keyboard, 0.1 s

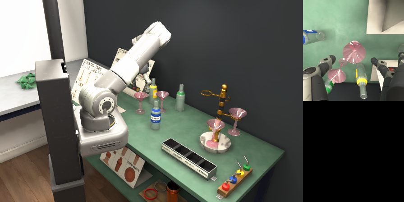R -48 698 1504, 2 100 -3, -65 4 76, 106, tips 0 -66 176, 30 124 157, 0 64 178, -30 125 157. Base. Camera 879, 1 47 88, 100 -3 0

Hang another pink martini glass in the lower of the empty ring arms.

> f5 s1
